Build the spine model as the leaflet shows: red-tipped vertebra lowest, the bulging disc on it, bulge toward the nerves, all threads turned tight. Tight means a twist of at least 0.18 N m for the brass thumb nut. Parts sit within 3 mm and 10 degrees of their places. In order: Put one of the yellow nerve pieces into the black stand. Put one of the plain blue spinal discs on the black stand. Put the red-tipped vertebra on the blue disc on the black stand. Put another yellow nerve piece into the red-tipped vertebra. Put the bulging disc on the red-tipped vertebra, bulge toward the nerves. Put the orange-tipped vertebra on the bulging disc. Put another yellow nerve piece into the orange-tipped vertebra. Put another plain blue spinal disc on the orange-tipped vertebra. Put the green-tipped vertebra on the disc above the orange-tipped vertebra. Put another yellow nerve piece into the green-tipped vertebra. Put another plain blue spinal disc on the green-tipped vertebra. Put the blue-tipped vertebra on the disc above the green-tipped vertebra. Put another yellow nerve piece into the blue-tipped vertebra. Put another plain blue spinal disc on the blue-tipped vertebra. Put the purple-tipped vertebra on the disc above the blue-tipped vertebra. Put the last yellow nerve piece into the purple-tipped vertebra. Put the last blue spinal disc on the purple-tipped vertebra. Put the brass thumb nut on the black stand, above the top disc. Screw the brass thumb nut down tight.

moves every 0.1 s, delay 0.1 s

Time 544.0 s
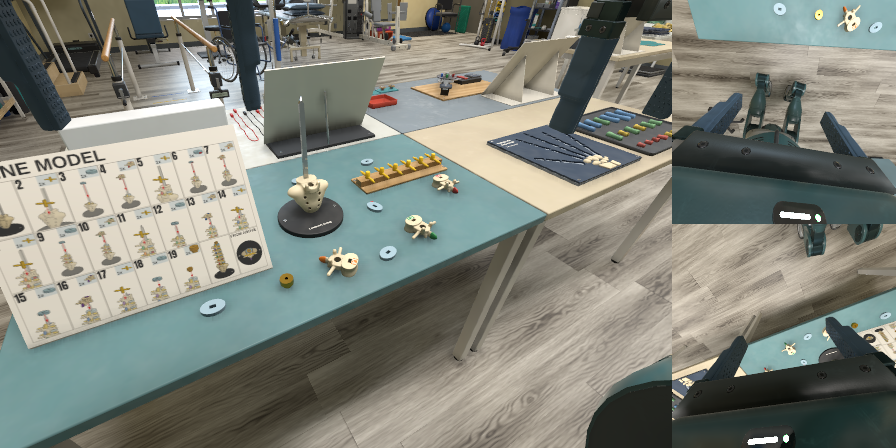C538 R565533324500600500405500469110e612500270 L470523303500600500595500532110e418483251 E482538

hold
L494502498
L485505496
L473508492
L462511489e468508483
L455513487e464510479
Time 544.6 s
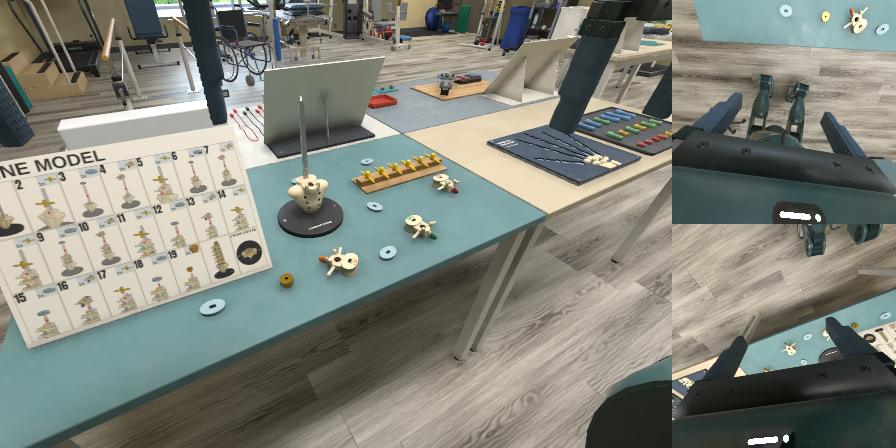C538 R565533324500600500405500469110e612500270 L463526301501600500595500532110e413485249 E482538

L453514486e464513477
L454514486e466515478
L454514487e468517478
L454514487e470519477
L454514487e472521477
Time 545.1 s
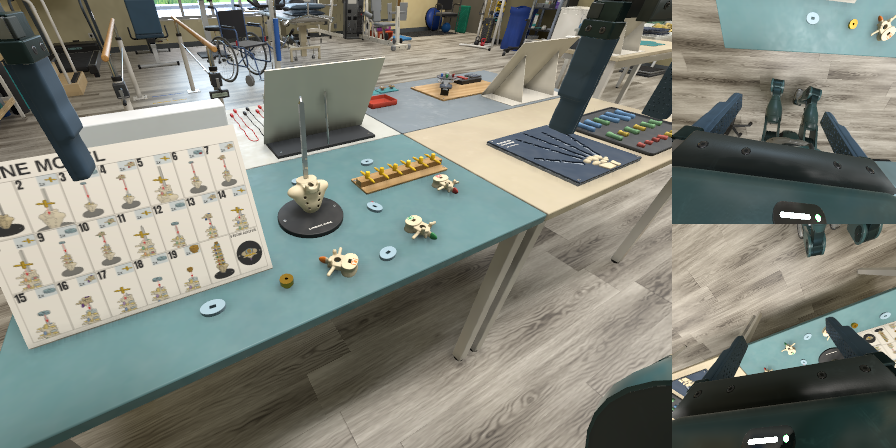C538 R565533324500600500405500469110e612500270 L441533294501600500595499531110e394492237 E482538

L454514487e474522477
L454514486e476523477
L454514486e477525476
L454514487e480526477
L460513489e485522481
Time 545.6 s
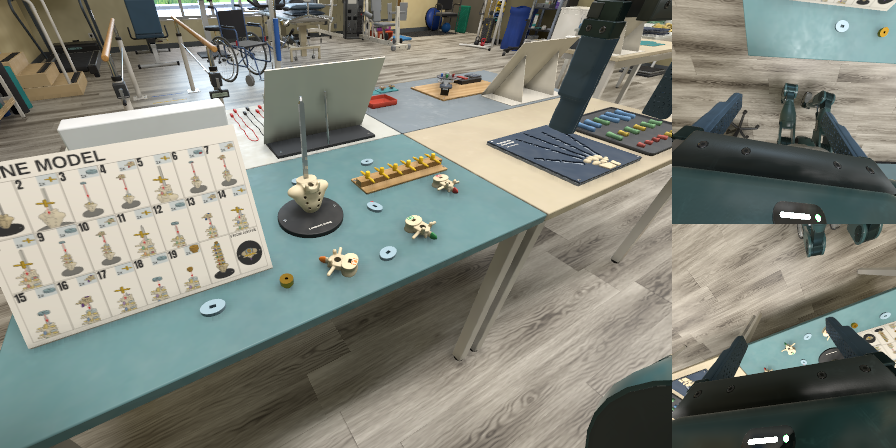C538 R565533324500600500405500469110e612500270 L415541286501600500595499532110e380504224 E482538

L469510491
L482505494
L493502497
L499500500
hold
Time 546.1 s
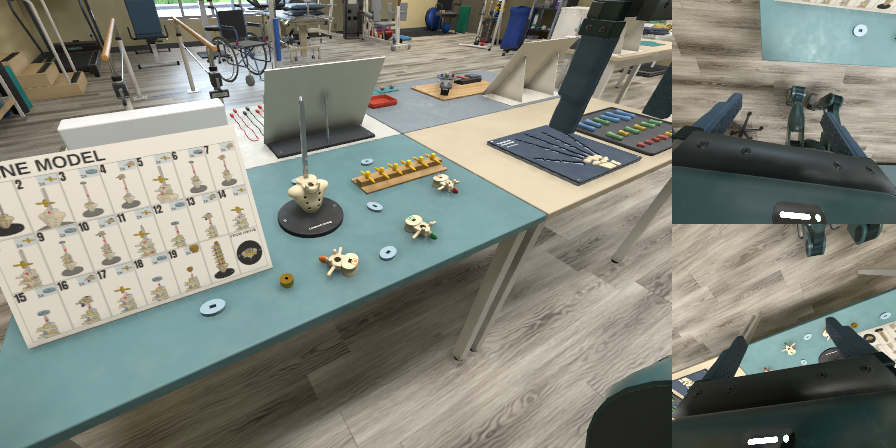C538 R565533324500600500405500469110e612500270 L403545283501600500595499532110e375512217 E482538

hold
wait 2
R500501501500501500500
R501502504501504501500
R503504507502508502500
R505505511503512503500
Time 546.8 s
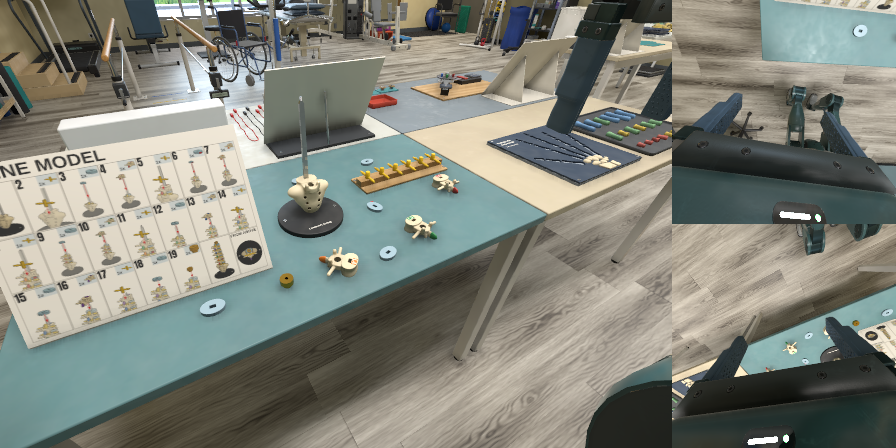C538 R565534325500600501404500472110e612500270 L403545283500600500595500532110e375512218 E482538

R506508515504516504500e506508502
R507510519504520505500e507511504
R508512522505524506500e508513504
R510514524505528507500e508514503
R512516527505530508500e509515503
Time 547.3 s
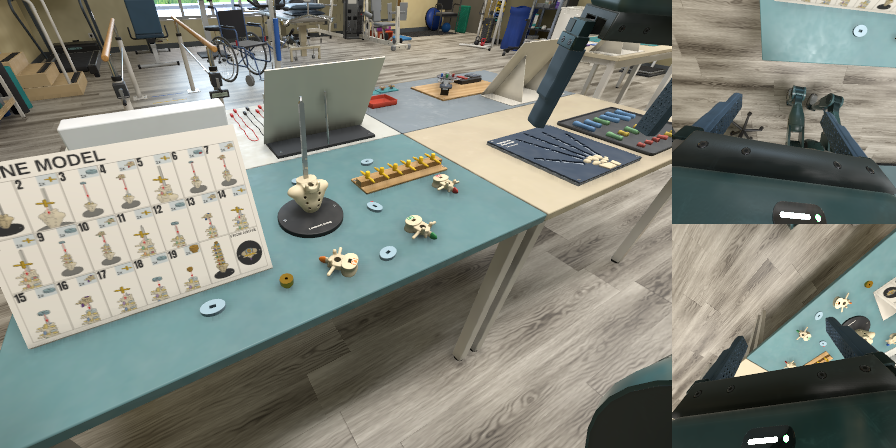C538 R569539334493599509401492506110e615504271 L404545283500600500595500532110e375512218 E482538

R514518529505533509500e509517504
R515520531505535510500e510519504
R515522532505536512500e510521504
R516524533505538513500e510522504
R516526533504539514500e509524505
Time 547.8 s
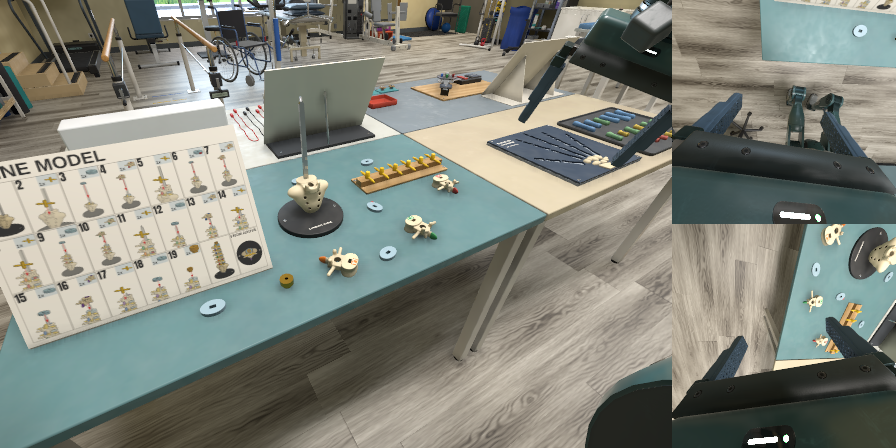C538 R575548348485596523421475556110e620513273 L404545283500600500595500532110e375512218 E482538

R516528533503539515500e508524505
R515530532503539516500e507525506
R514531531503539517500e507526505
R513532530503538518500e506527505
R511533528502536519500e505526505
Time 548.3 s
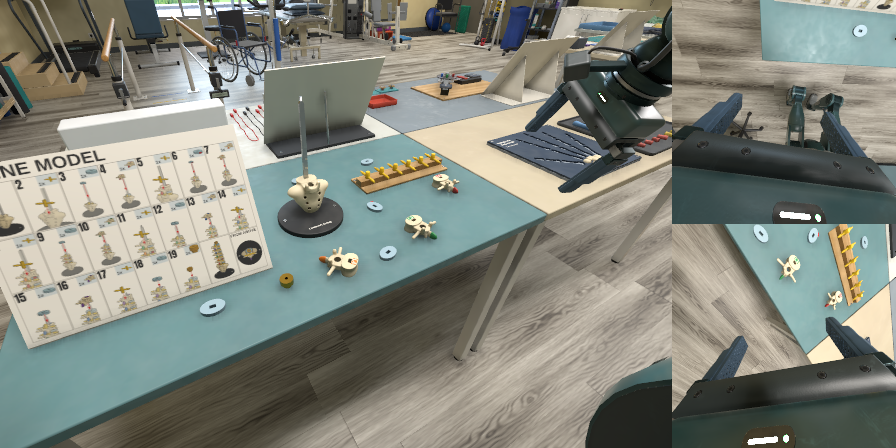C538 R584564367481589541492457590110e624526276 L404544283500600500595500532110e375512218 E482538

R509533526502534519500e504527505
R506532524502532519500e503525504
R504532521501530519500e501524506
R502530519501527519500e500521506
R500530517501525518500e500521505
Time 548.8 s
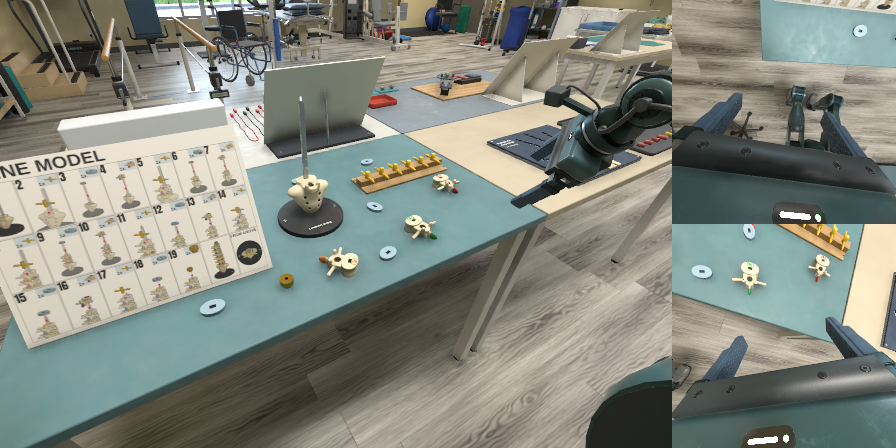C538 R587581379480581555556464574110e626539279 L404545283500600500595500532110e375512218 E482538

R497528515501523517500
R496525513501520516500
R495522511501517515500
R495520509501514514500
R494518507500512512500e498509504
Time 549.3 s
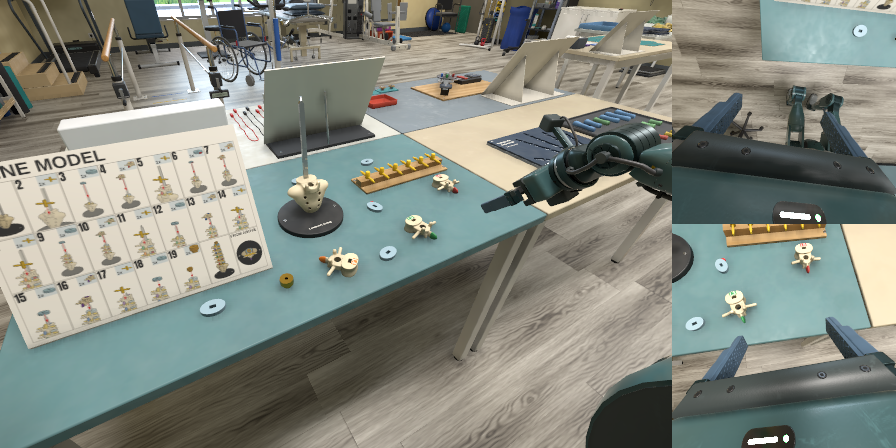C538 R586594386478574563587485547110e625550281 L403545283500600500595500532110e375512218 E482538

R494514505500510510500e498508503
R495509504500508508500e499506501
R497509502500505506500
R498504502500503504500
R499503500
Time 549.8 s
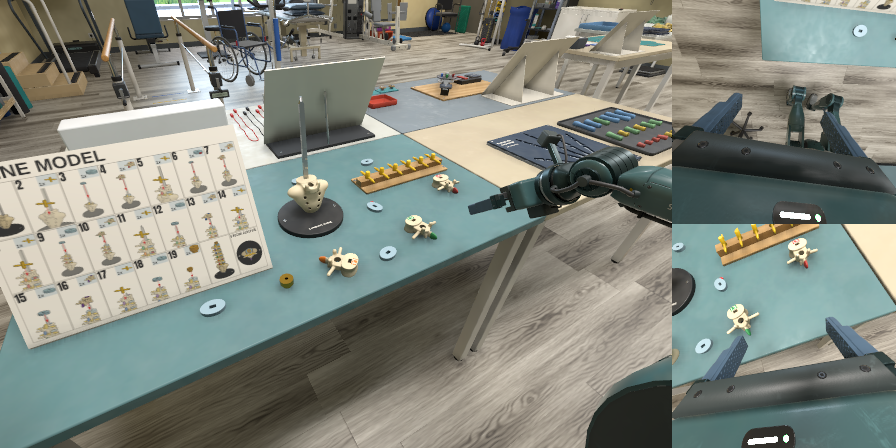C538 R583600389476571567594499534110e624555283 L404545283500600500595500532110e375512218 E482538

hold
R500500500
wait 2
R500497500e500496500 L500497500e500496501
R500490500e500489500 L500489500e500489501
R500482500e500482500 L500482500e500482501
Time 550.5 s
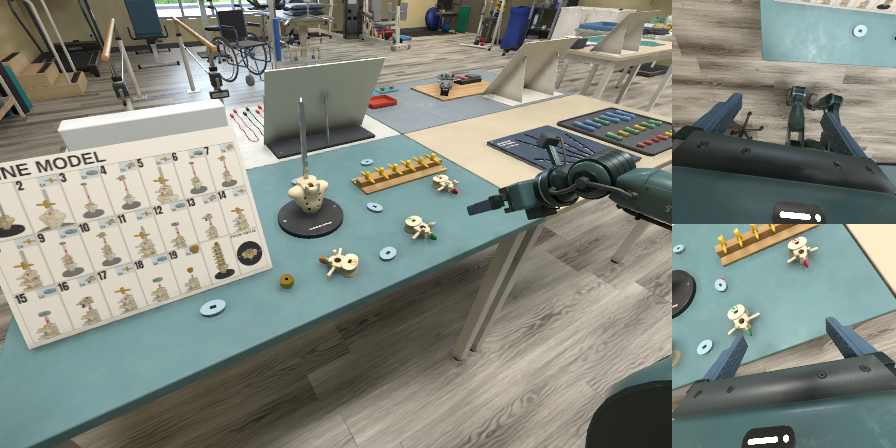C538 R583601389476571566594500533110e624556283 L404545283500600500595500532110e375513218 E482538

R500480500e500479500 L500480500e501479500
R500483500e500482500 L500484500e500482500
R500491500 L500491500
hold
hold
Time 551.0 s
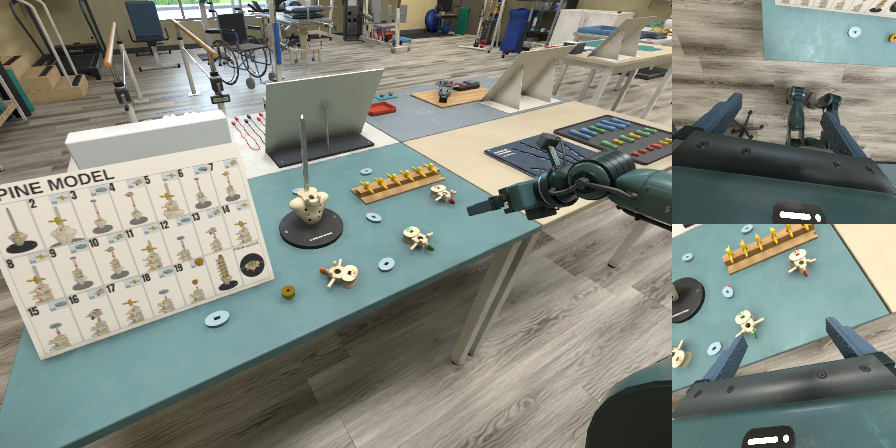C538 R583601389476571566594500533110e624555283 L404545283500600500595500532110e375512218 E482538

hold
hold
hold
B505501502
B516502507
B530504513
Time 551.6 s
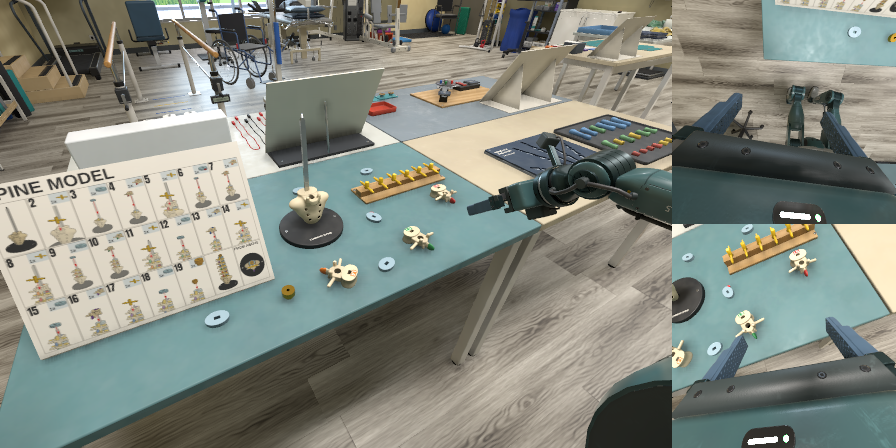C538 R583601389476571567594500534110e624555283 L403544283500600500595500532110e375512218 E482538

B543506518
B554508522
B561508525
B564509526
B564509527
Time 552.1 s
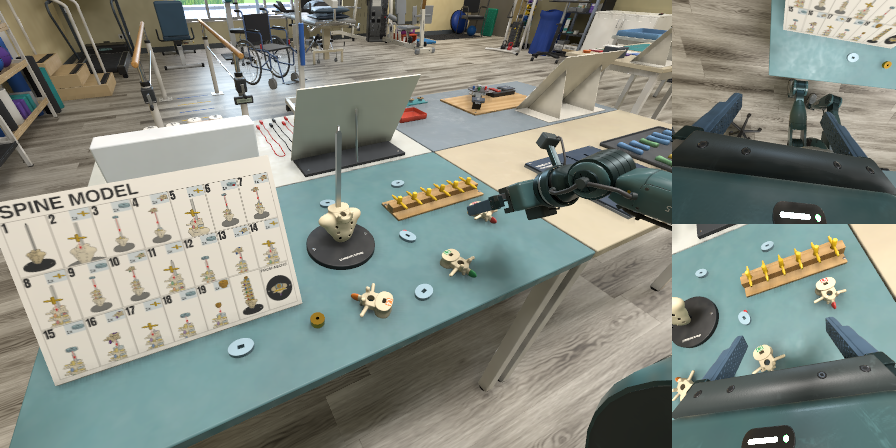C538 R583601389476571566594500534110e624555283 L404545283500600500595500532110e375512218 E482538

B561509526
B555508523
B547507519
B535505515
B522503510
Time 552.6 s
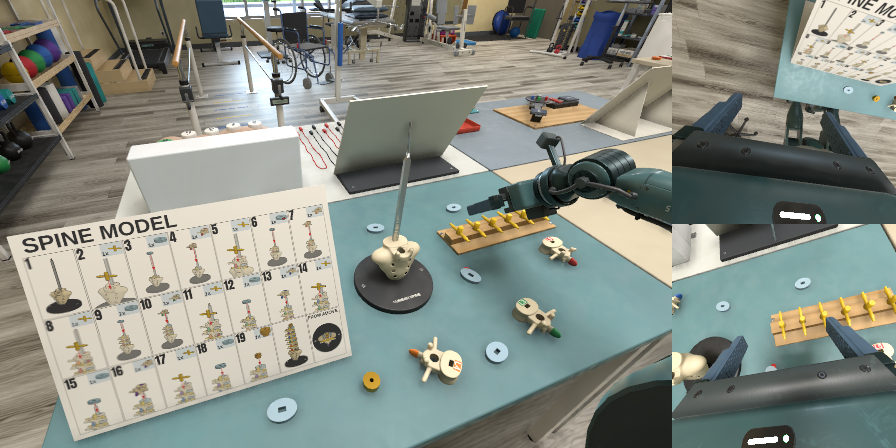C538 R583601388476571566594500533110e624555282 L404545283501600500595500532110e375512217 E482538

hold
hold
R501500499 B500500500
R500504501
R500511503
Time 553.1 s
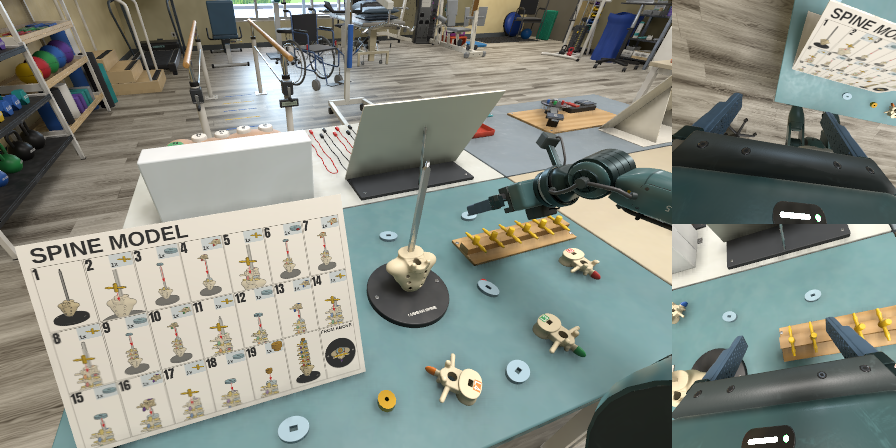C538 R583601389476571567594500534110e624555283 L403544283500600500595500532110e375512218 E482538

R500519503
R501525502500500500460
R500530503500501500460
R500530503500501500460
R500523502501500500460
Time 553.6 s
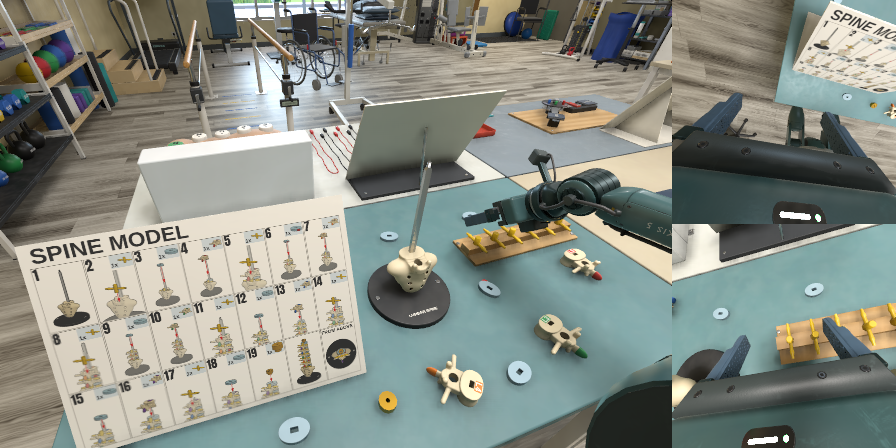C538 R583611390477571566594500533097e622561284 L404545283500600500595500532110e375512218 E482538

R501515501501500500460
R500507500500500500460
R500502500500500500460
hold
hold
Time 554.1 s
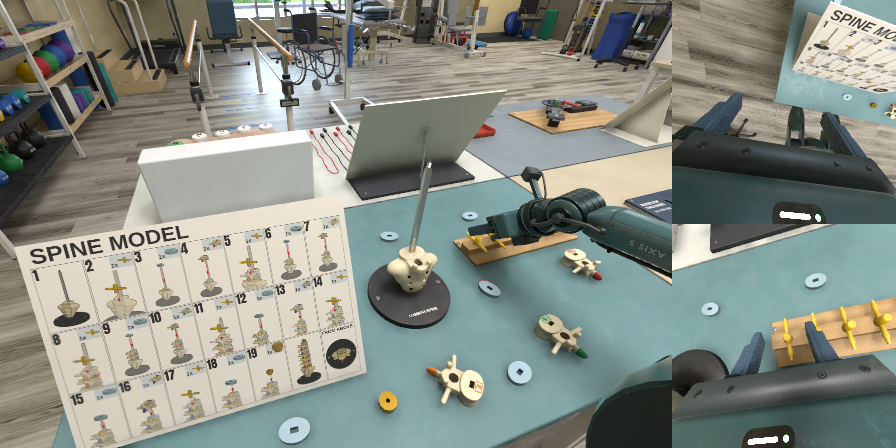C538 R583618390477571567594500533052e621566284 L404545283500600500595500532110e375512218 E482538

hold
hold
hold
R500504502
R499508504
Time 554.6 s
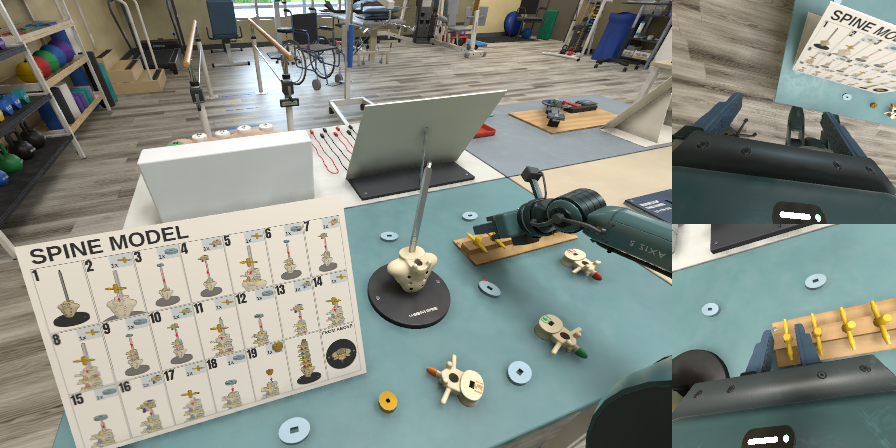C538 R583618391477570567594500533030e621566284 L404545283500600500595500532110e375512218 E482538

R498515505499501500500
R498517505499501500490
R499516503
R500510501
hold
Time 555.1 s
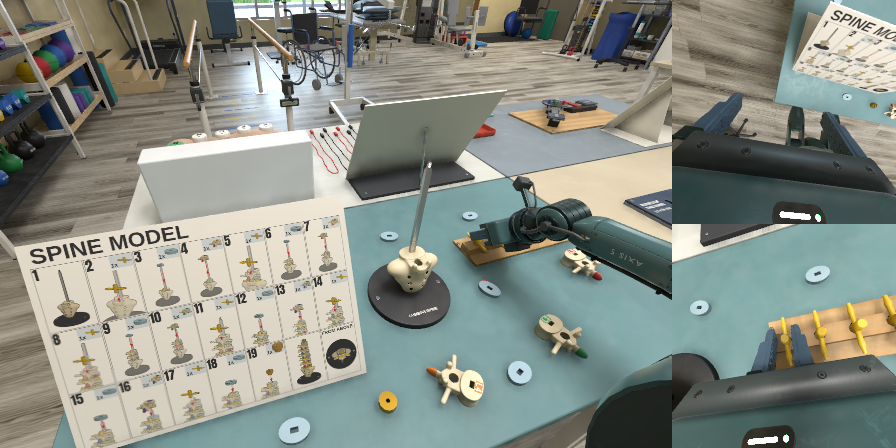C538 R583625393477571567595500532020e618571286 L404545283500600500595500532110e375512218 E482538

hold
R500500500
R500500500500500500479
hold
hold
hold
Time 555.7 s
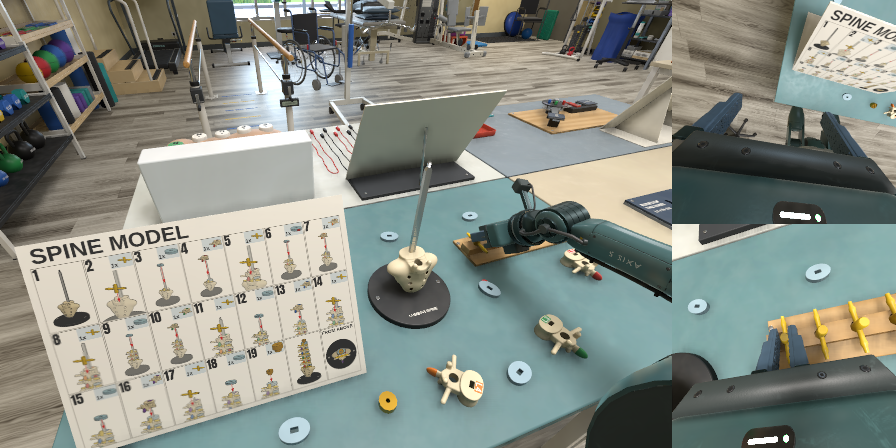C538 R583626393477571567595500532012e618572286 L404545283500600500595500532110e375512218 E482538

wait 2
R500496500
R500491500
R500482500
R499476499500499500500
R497473497501496500500
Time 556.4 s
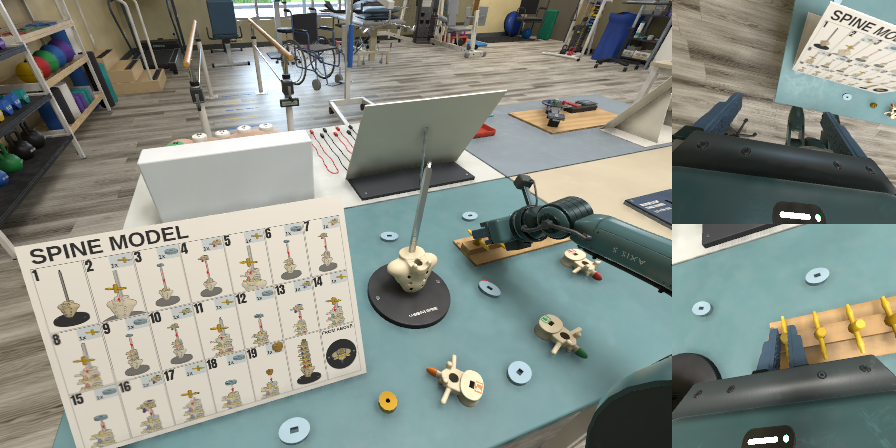C538 R583624392477571567595500532012e619570286 L404545283500600500595500532110e375512218 E482538

R495474494500491500500
R493478490500486500500
R490480487500482500500
R488482485500481500500
R488483484500480500500
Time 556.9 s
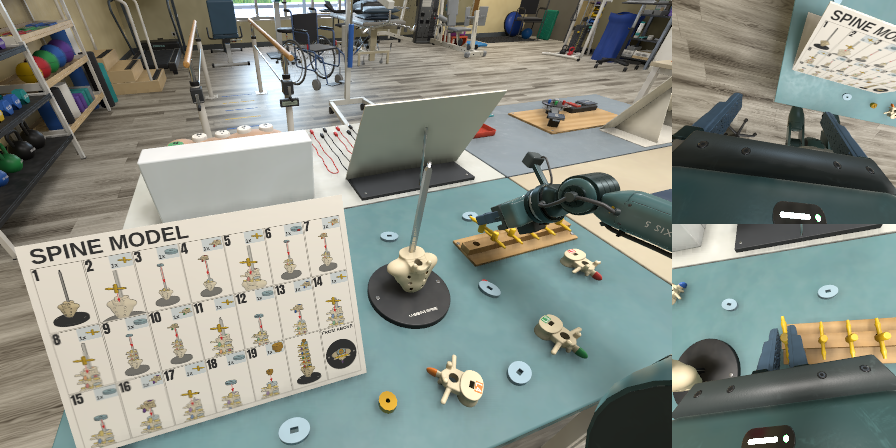C538 R580610389466571562587500549012e622561284 L404545283500600500595500532110e375512218 E482538

R488484483500479500500
R488485483500479500500
R487488482500480500500
R486490481500480500500
R485493479499479500500
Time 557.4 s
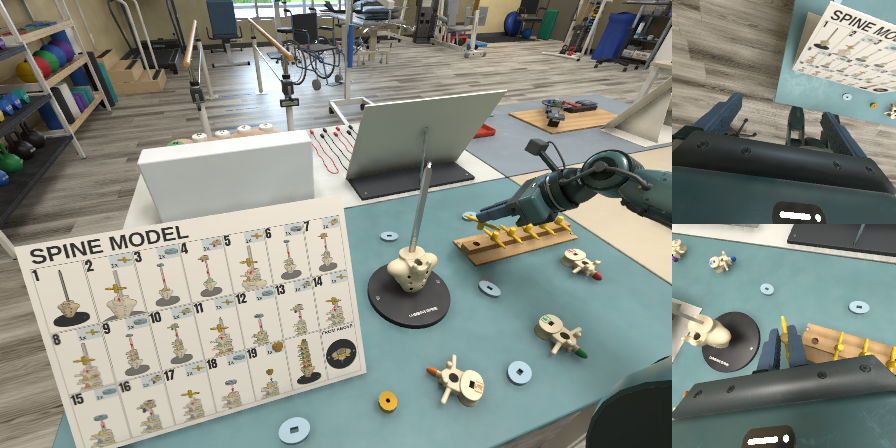C538 R573602380446571546564499576012e624557283 L404545283500600500595500532110e375512218 E482538

R485493479499479501500
R485494479500480501500
R485494479500480500500
R485493478500480500500
R486494479500480500500
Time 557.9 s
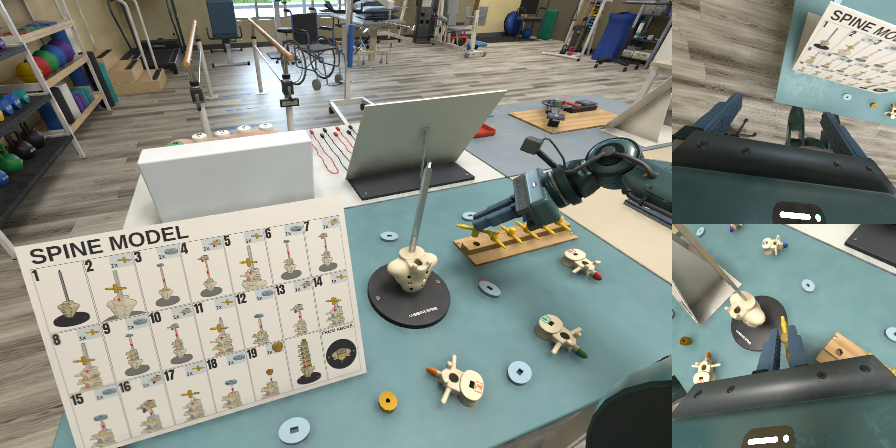C538 R566598369433571523533500595012e623560284 L404545283500600500595500532110e375512218 E482538

R485495480500480500500
R483497482499480500500
R481500485499479500500
R480504489500480500500
R479506492500481500500
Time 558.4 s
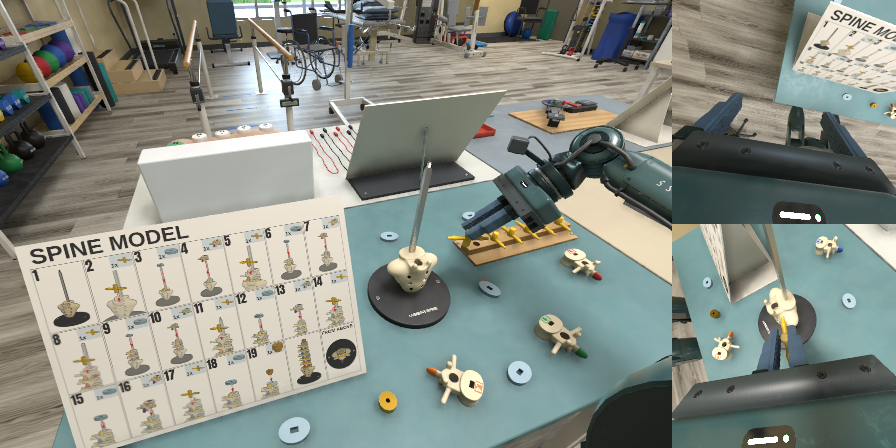C538 R557596359429571498497500600012e618567289 L404545283500600500595500532110e375512218 E482538

R480506494500483500500
R484505496500487500500
R490504497500492500500
R496502499500496500500
R499500500
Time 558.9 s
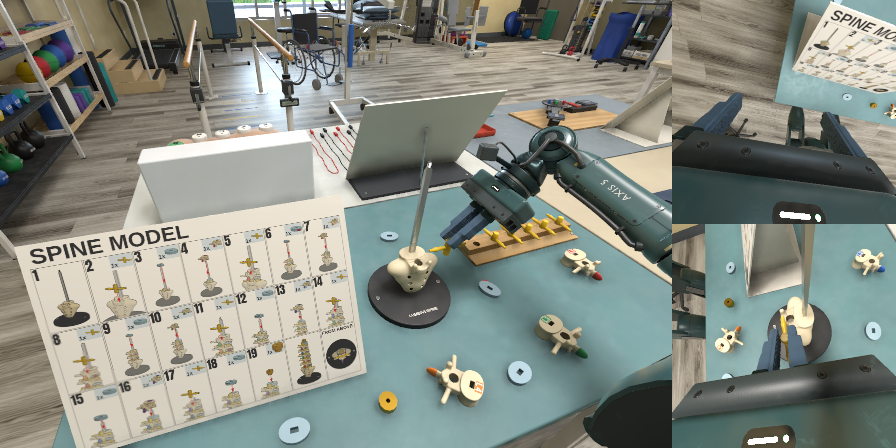C538 R549599356432571479470500595012e610574298 L404545283500600500595500532110e375512218 E482538

hold
hold
hold
R495501500
R488501499
R479502498
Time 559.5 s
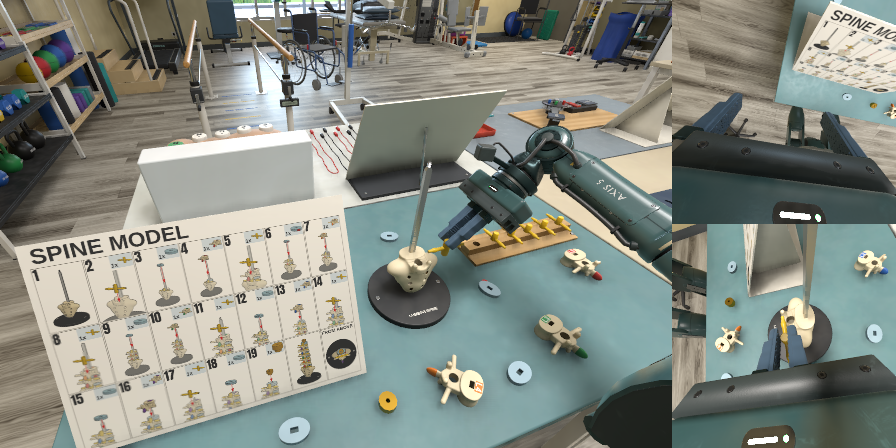C538 R548599356432571478469500595012e609574298 L404545283500600500595500532110e375512218 E482538

R475504498
R478507498500499500500
R486508499
R493510499
R498511500
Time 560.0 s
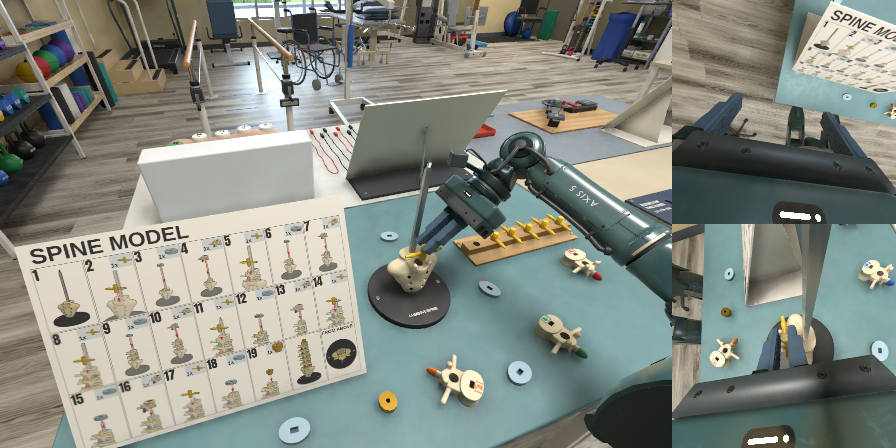C538 R538602355433571478468500595012e606577300 L404545283500600500595500532110e375512218 E482538

R500511500
R500510500
R500508500
R500505500
hold
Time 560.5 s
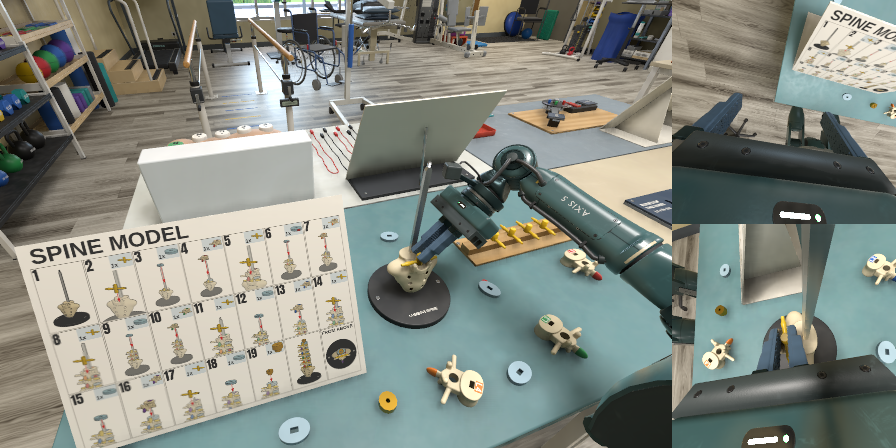C538 R537607355433571478468500595012e605579300 L404545283500600500595500532110e375512218 E482538

hold
R500502500500500499510
R500502500500500499506
hold
hold
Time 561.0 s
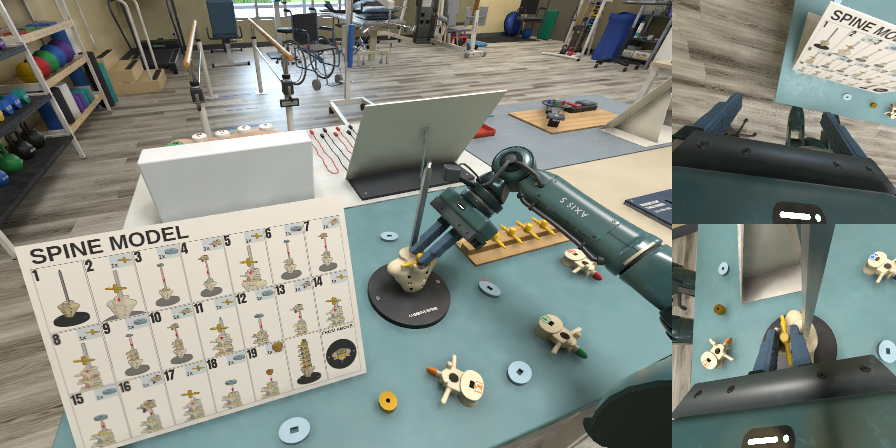C538 R537607355433571478468500595018e605579300 L404545283500600500595500532110e375512218 E482538

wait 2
R503497500
R506494501
R512488502
R517484503
R517484503
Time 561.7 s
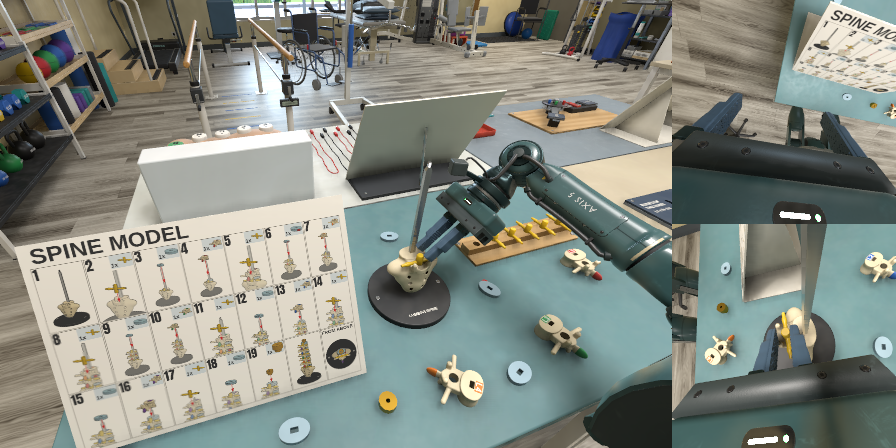C538 R541604355433571478468500595018e606578300 L404545283500600500595500532110e375512218 E482538

R513488503
R507494502
hold
hold
hold
Re502496500
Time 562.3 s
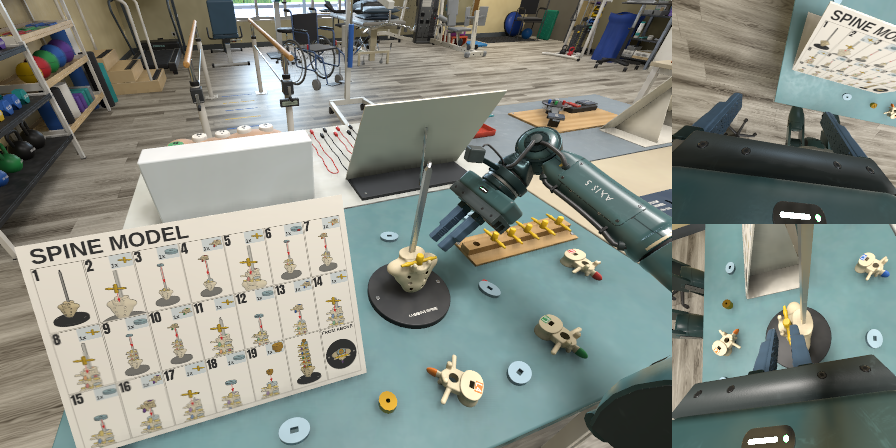C538 R545600356433571478468500595018e608575300 L404545283500600500595500532110e375512218 E482538

Re506488500
R500499500e508482500
Re508480500
Re507480500
Re506482500
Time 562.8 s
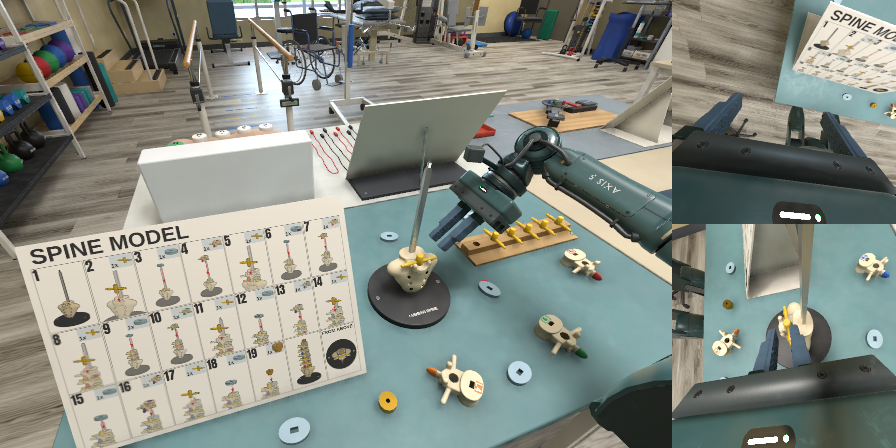C538 R545600356433571478468500595018e610569300 L404545283500600500595500532110e375512218 E482538

Re505483500
Re504483501
Re503484501
Re502487501
Re502487500
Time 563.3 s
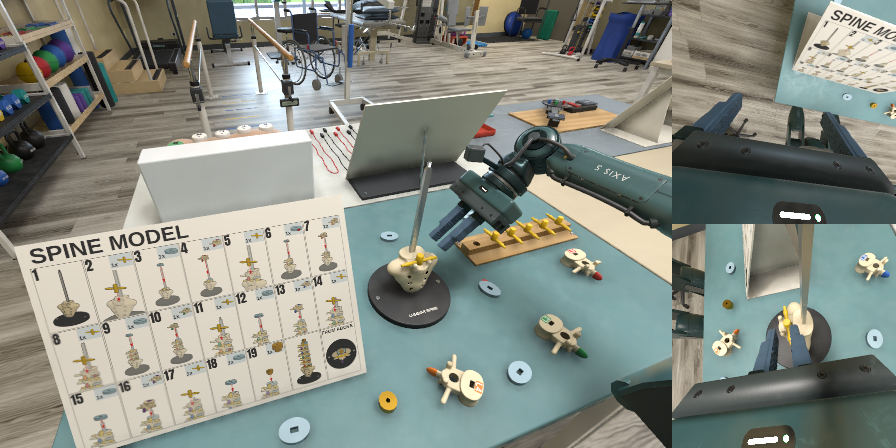C538 R545600356433571478469500595018e612559300 L404544283500600500595500532110e375512218 E482538

Re501485502
Re501486501
Re500488502
Re500487502
Re500487502
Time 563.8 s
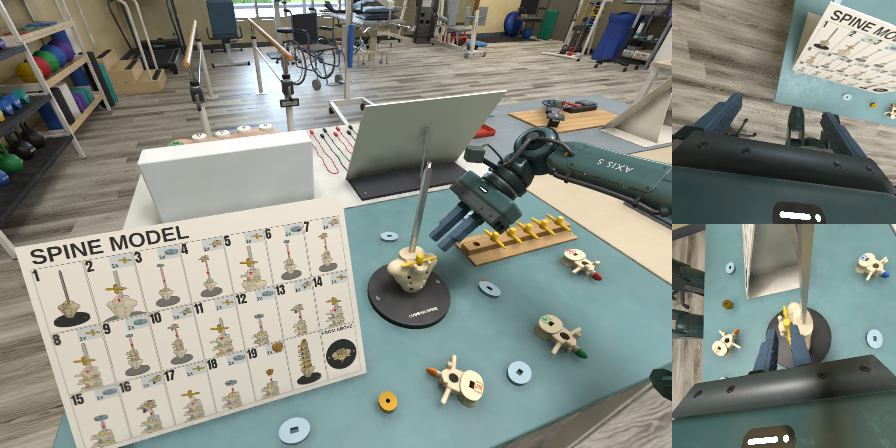C538 R545600356433571478469500595018e613553301 L404545283500600500595500532110e375512218 E482538

Re500487502
hold
Re500493502
R500500500
hold
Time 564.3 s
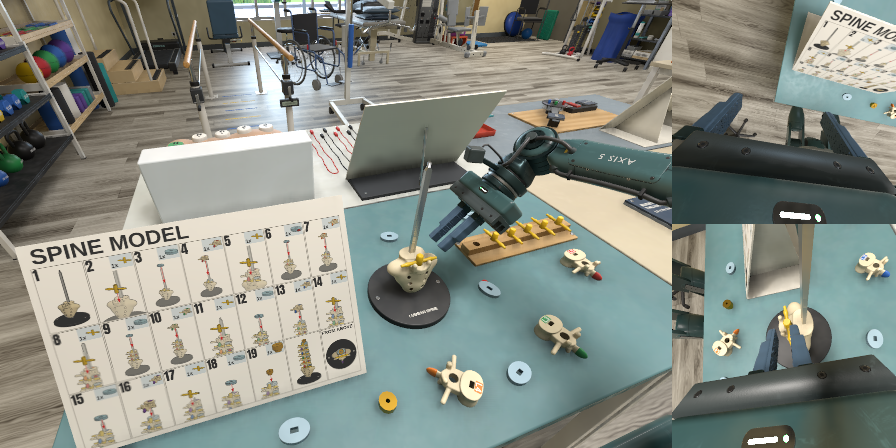C538 R545600356433571478469500595018e613548301 L404545283500600500595500532110e375512218 E482538

hold
hold
R502498497500502500500
R505496493500504500500
R510493487500508500500
R514493481500512500500
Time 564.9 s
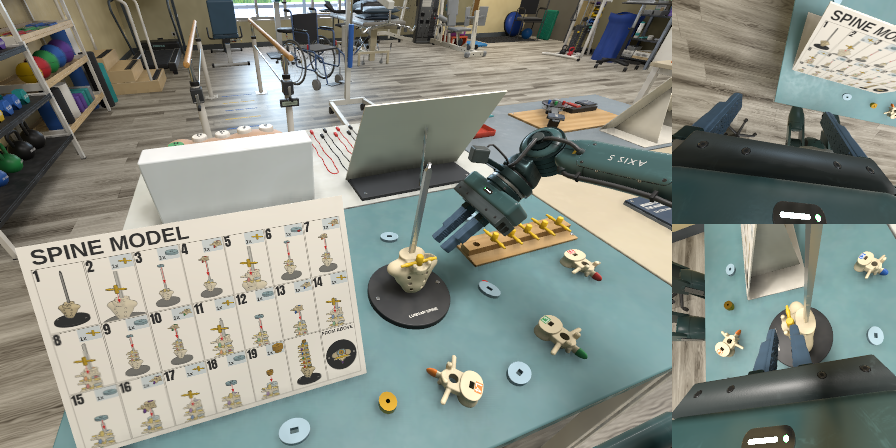C538 R547599354432571480472500596018e614547299 L403545283500600500595500532110e375512218 E482538

R519497474500515499500
R522502470500518499540
R523510468500520499540
R524517467500520500539e517506440
R524522467500520500500e513506440
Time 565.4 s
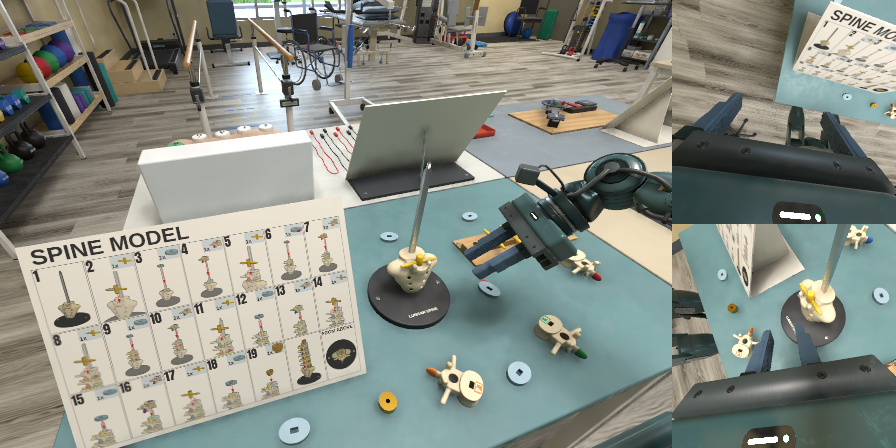C538 R557600340431572502503500600036e627548276 L403545283501600500595500532110e375512218 E482538

R524523468500520500500e508503441
R523525469500519499500e503498447
R522528471499519499500e500495451
R519532474499520499500e498494460
R517534477499519499500e497494469
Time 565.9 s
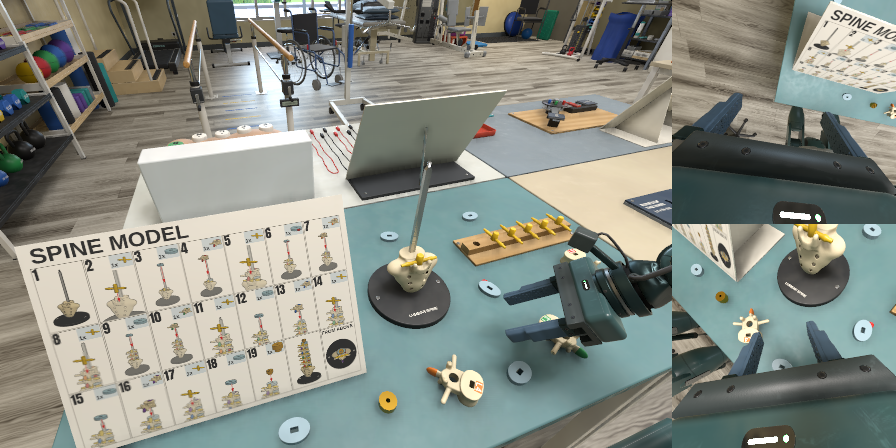C538 R569613324436572526538500592061e631548247 L404544283501600500595500532110e375512218 E482538

R514532482500517500500
R511528486500514500500
R508520491500510499500
R505512494499506499500
R502505497
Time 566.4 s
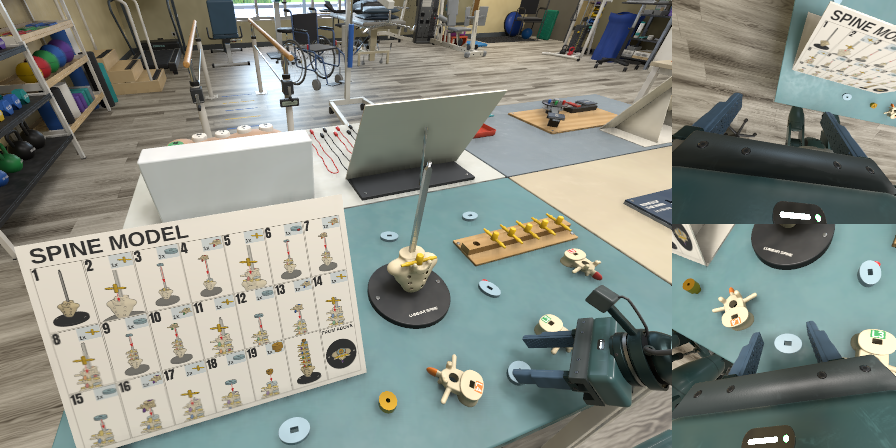C538 R575627317446573541560500580061e630546237 L404544283500600500595500532110e375512218 E482538

hold
hold
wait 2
R500504501
R500507501
R500512501501501500500
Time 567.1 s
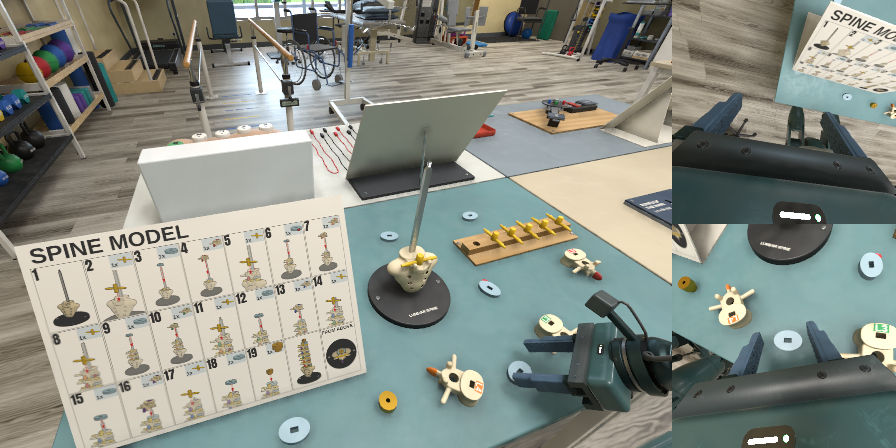C538 R575629316446573541561500579061e630545237 L404544283500600500595500532110e375512218 E482538

R500515501501501500491
R500514501
R500509500
R501504500
hold
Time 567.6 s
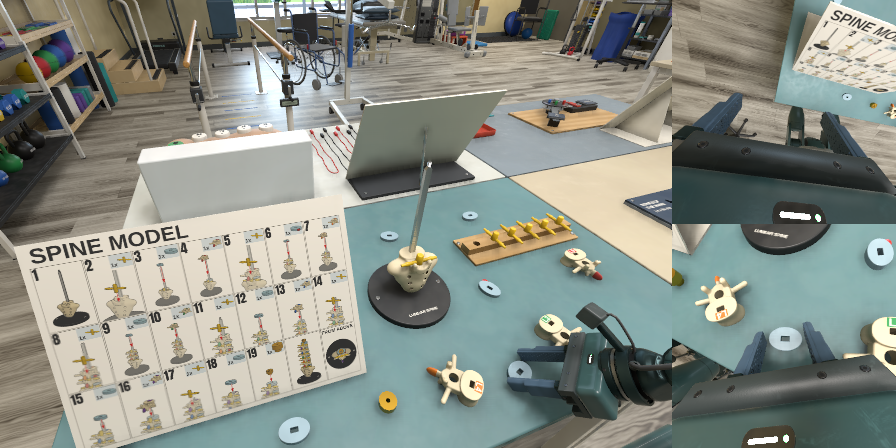C538 R575634317447573543562500579052e630548240 L403544283500600500595500532110e375512218 E482538

hold
R499500500500500500479
hold
R500500499
hold
